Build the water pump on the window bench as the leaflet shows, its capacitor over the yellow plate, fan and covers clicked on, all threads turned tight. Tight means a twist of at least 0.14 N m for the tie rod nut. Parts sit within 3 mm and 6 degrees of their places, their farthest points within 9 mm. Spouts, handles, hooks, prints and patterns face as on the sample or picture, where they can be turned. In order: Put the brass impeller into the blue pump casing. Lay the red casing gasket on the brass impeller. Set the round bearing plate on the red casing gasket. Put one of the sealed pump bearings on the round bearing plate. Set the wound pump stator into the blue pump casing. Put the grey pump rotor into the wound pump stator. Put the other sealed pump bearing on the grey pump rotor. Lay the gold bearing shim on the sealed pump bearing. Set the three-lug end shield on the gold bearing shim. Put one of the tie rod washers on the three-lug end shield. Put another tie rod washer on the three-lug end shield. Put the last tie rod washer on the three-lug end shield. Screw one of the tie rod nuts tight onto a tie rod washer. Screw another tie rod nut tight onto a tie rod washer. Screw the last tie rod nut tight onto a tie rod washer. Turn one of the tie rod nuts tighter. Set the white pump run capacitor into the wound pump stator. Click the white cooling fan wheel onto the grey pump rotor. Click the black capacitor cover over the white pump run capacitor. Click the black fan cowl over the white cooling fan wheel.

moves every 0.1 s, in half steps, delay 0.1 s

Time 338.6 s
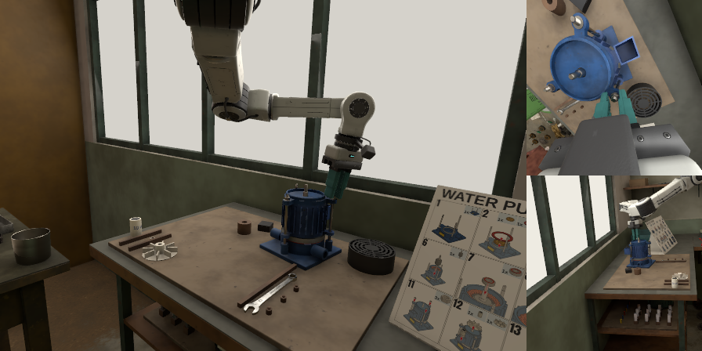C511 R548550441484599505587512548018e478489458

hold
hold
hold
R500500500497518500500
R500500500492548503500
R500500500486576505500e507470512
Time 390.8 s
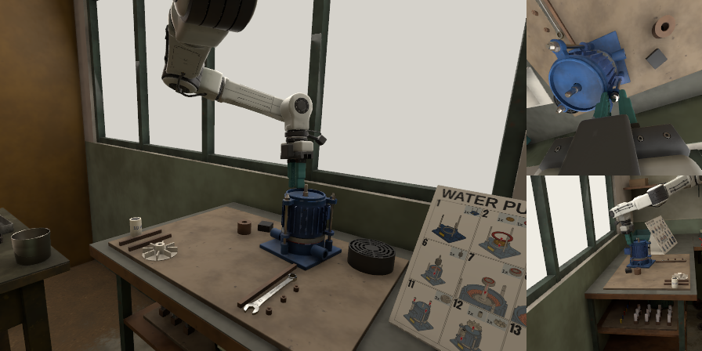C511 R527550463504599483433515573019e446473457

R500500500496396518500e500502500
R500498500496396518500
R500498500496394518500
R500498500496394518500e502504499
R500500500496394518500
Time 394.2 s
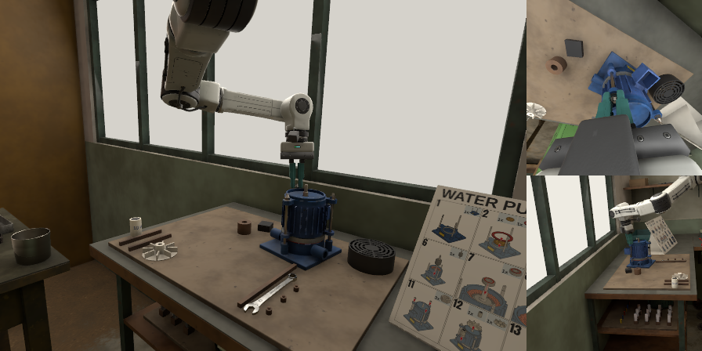C511 R527550464503599483600496493011e446482454

R500498500504580485500
R500498500503598480500
R500498500503606480500e497488502
R500498500503608480500
R502500499503610480500
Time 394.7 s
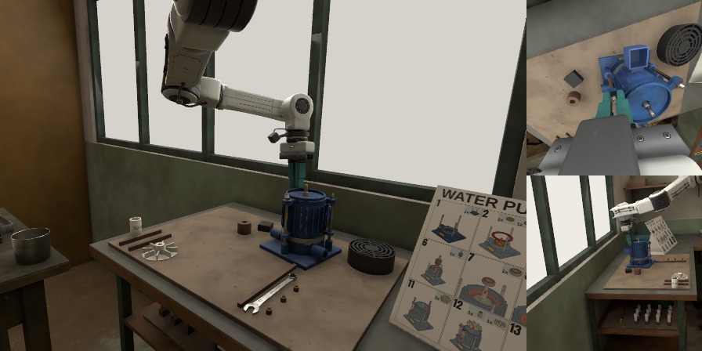C511 R527550464503599484557485419012e446479455

R500500500503610480500e498488504
R500500500503604480500
R500500500503594483500
R500500500503570488500
R500500500502536493500
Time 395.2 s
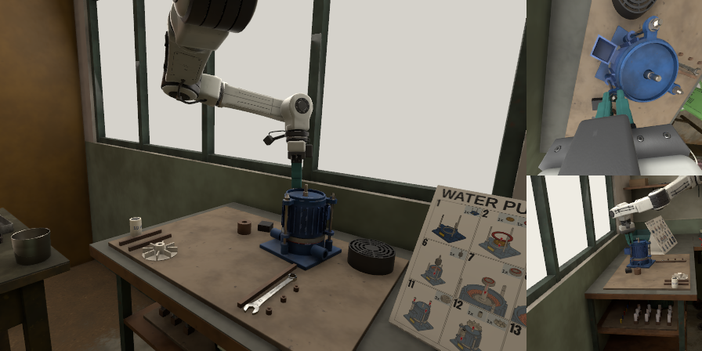C511 R527550464504599484475485404012e446477456

hold
hold
R500500500500502500510
R500500500500502500506
hold
hold
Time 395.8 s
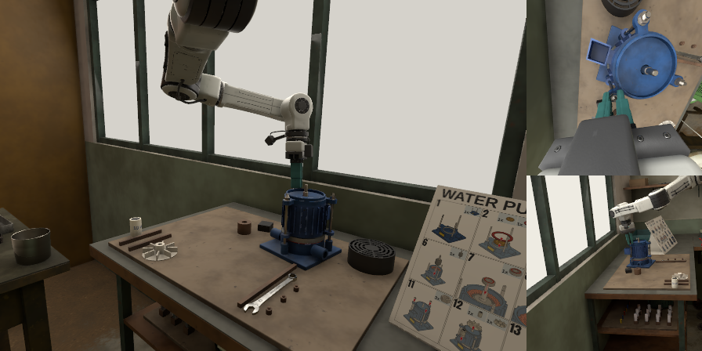C511 R527550464504599484471486405018e445477456

hold
hold
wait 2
R499482498e498482504
R498462494502500499500
R492448476509500498500
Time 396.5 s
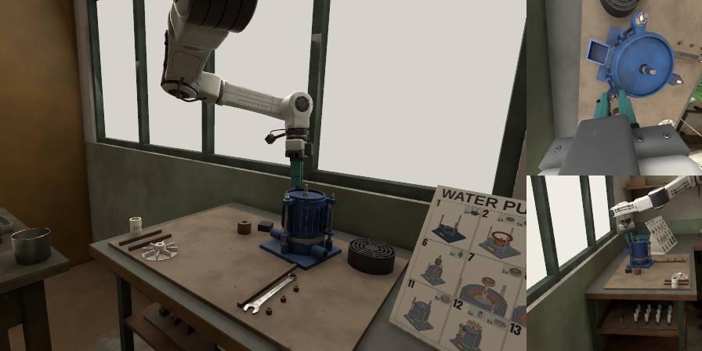C511 R527546463504599484470486406018e445474456

R486446451515500497500
R478456429518500494500
R476474416520500493500
R474492410520500493500
R475506412518500494500
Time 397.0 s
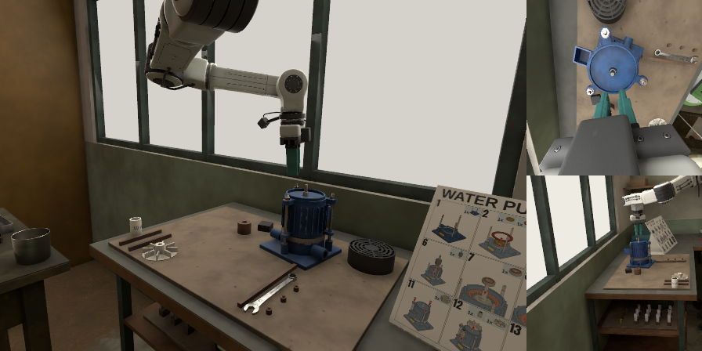C511 R521538445509600501470504405018e434469452

R480520428516500495500
R487530452513500498500
R492526476509500498500
R496518491
R499508498
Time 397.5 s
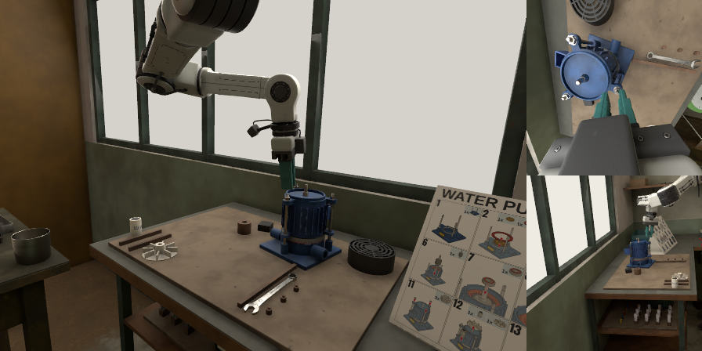C511 R518543433512599512471515406018e432474450

hold
hold
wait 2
R498512501
R498524501
R500528500
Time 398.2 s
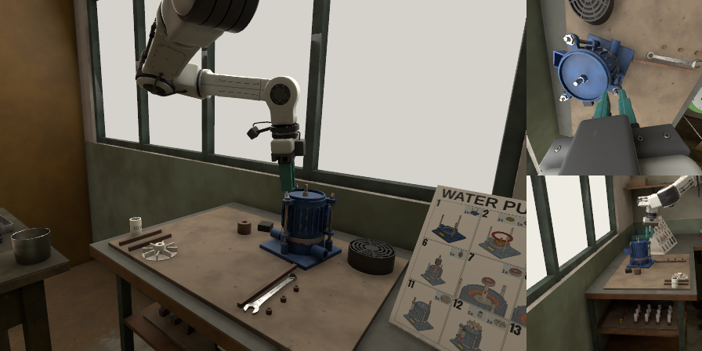C511 R518546433512599512470515406018e432475449

R500522500
R500516500
R500510500
hold
hold
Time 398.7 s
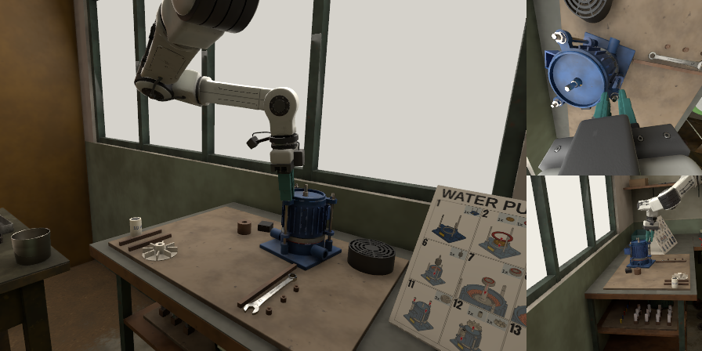C511 R518550433512599512470515406018e432478448

hold
R500500500500500500482
hold
hold
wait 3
R500500500503516500500
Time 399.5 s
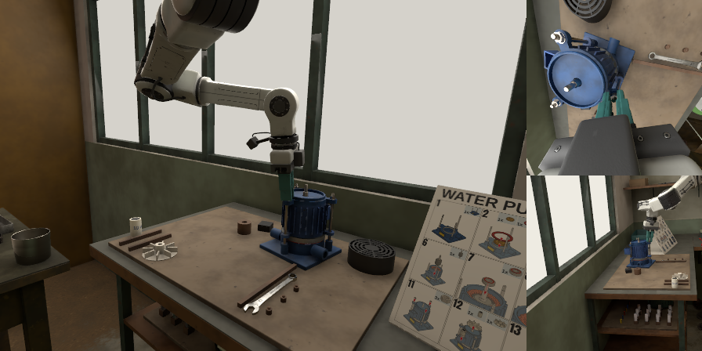C511 R518550433512599511471514406012e432478448

R500500500505542504500
R500500500509566508500
R500500500513582511500
R500500500513588511500e521458522
R500500500513590511500e507482510
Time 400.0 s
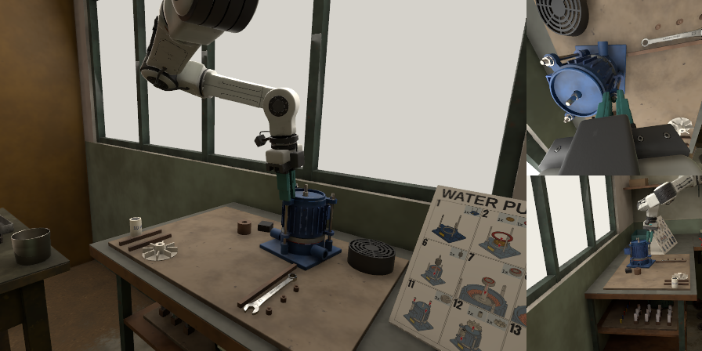C511 R518550433512599511427516433012e437467454

R500500500512588509500e502492503
R501500502512580509500e500502500
R501500502509558506500
R501500502504528502500
hold
